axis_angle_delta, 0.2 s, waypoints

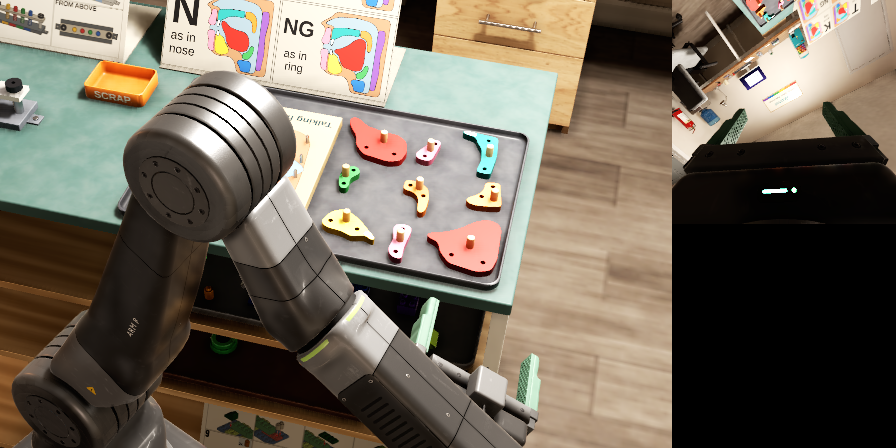R 305 -326 325, 91 41 -7, -34 83 44, 110. Base. Camera -367 -631 1168, 59 43 -69, 61 -80 2

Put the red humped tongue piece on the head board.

position: 0.0 0.0 0.0; rotation: -0.71 -0.64 -0.29 0.1
base: 3.7 -0.7 0.0
